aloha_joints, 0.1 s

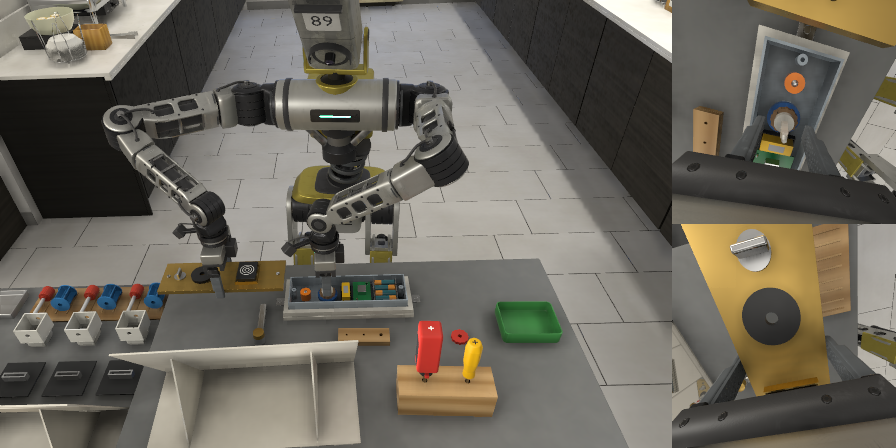R joints 97 63 -120 121 80 -68 -36, 353 -262 96, 0 0 -100, -100 -9 0, 97. L joints 97 4 -123 105 -91 57 15, 330 -13 67, -1 0 -100, -99 -11 1, 50. Torso joints 454. Base. Camera 1195 113 948, -78 -9 -62, -9 100 -3
[1.698, 0.075, -2.148, 1.830, -1.582, 0.991, 0.262, 0.45, 1.693, 1.105, -2.097, 2.120, 1.391, -1.184, -0.625, 0.88, 0.454, 0.000, 0.000, 0.000]

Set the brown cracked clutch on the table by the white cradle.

[1.653, 0.061, -2.180, 1.798, -1.627, 0.963, 0.271, 0.45, 1.696, 1.106, -2.096, 2.122, 1.393, -1.187, -0.625, 0.79, 0.454, 0.000, 0.000, 0.000]
